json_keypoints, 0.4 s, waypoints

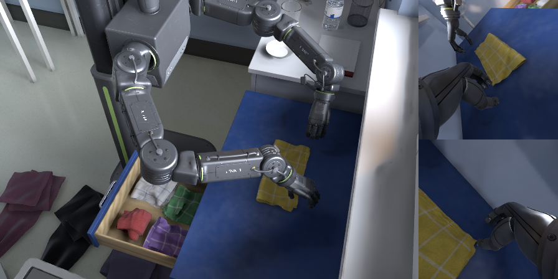R 627 -303 167, 5 1 -100, 99 14 5, 39, tips 12 14 105, 18 65 105, 3 66 105, -11 65 102, -23 67 92. L 610 -36 168, 0 5 -100, 2 100 5, 30, tips 13 -18 104, 18 -60 105, 3 -60 105, -11 -61 102, -23 -62 92. Base. Camera 606 -992 1217, -23 60 -77, 95 32 -3
{"right": {"points": [620.4, -303.8, 287.0, 597.4, -307.1, 165.6, 655.7, -298.9, 168.7], "thumb": [12.4, 13.8, 104.5], "index": [17.9, 65.0, 105.1], "middle": [3.3, 65.7, 105.4], "ring": [-10.6, 65.3, 102.1], "little": [-23.5, 67.5, 91.7]}, "left": {"points": [610.3, -41.7, 288.1, 610.6, -10.9, 169.5, 609.8, -60.4, 167.0], "thumb": [12.8, -18.0, 104.5], "index": [17.5, -60.3, 105.2], "middle": [3.2, -60.1, 104.9], "ring": [-10.5, -60.8, 101.9], "little": [-23.4, -62.2, 91.6]}, "base": [0.0, 0.0, 0.000]}

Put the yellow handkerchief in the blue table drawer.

{"right": {"points": [608.5, -274.2, 296.6, 579.1, -294.4, 175.3, 644.2, -248.9, 178.0], "thumb": [12.5, 3.4, 104.5], "index": [17.9, 75.9, 105.0], "middle": [3.4, 75.7, 105.4], "ring": [-10.6, 76.3, 102.1], "little": [-22.8, 77.2, 91.5]}, "left": {"points": [610.2, -41.8, 288.1, 610.5, -11.0, 169.5, 609.7, -60.4, 167.0], "thumb": [13.0, -17.7, 104.9], "index": [17.6, -60.5, 105.7], "middle": [3.4, -60.8, 105.3], "ring": [-10.4, -61.1, 101.8], "little": [-23.2, -61.8, 91.4]}, "base": [-0.2, -0.1, 0.000]}
